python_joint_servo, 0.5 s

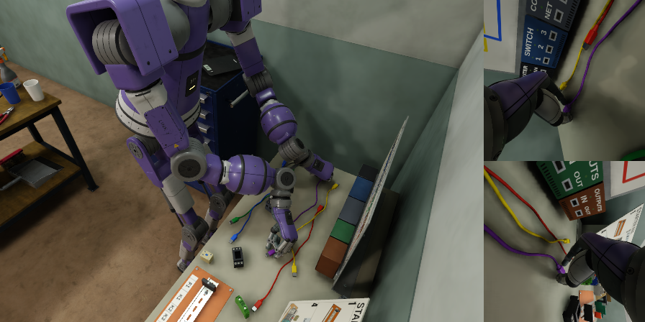R joints 35 -1 -44 61 -38 -87 60, 416 -133 685, -23 -53 -82, 92 -39 0, 10, tips 15 30 124, 15 65 125, 6 44 74, -10 40 66. L joints 27 21 -43 80 -30 -67 45, 432 241 684, -1 58 -82, -100 -1 0, 9, tips 15 -29 124, 15 -65 125, 6 -43 74, -10 -40 66. Torso joints 487. Base. Camera 562 -591 1526, -36 62 -70, 85 52 2
right.servo_j([0.606, -0.018, -0.764, 1.058, -0.655, -1.513, 1.045])
right.gripper.move(0.010)
right.move_thumb(0.015, 0.030, 0.124)
right.move_index(0.015, 0.065, 0.125)
right.move_middle(0.006, 0.044, 0.074)
right.move_ring(-0.010, 0.040, 0.066)
left.servo_j([0.472, 0.375, -0.758, 1.388, -0.526, -1.164, 0.777])
left.gripper.move(0.009)
left.move_thumb(0.015, -0.029, 0.124)
left.move_index(0.015, -0.065, 0.125)
left.move_middle(0.006, -0.043, 0.074)
left.move_ring(-0.010, -0.040, 0.066)
torso.move(0.487)
base.move(0.000, 0.000, 0.000)

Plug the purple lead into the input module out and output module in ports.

right.servo_j([0.607, -0.016, -0.769, 1.054, -0.649, -1.508, 1.049])
right.gripper.move(0.002)
right.move_thumb(0.015, 0.035, 0.124)
right.move_index(0.015, 0.060, 0.125)
right.move_ring(-0.009, 0.040, 0.066)
left.servo_j([0.474, 0.374, -0.758, 1.384, -0.525, -1.161, 0.777])
left.gripper.move(0.003)
left.move_thumb(0.015, -0.034, 0.124)
left.move_index(0.015, -0.061, 0.125)
left.move_ring(-0.010, -0.041, 0.065)
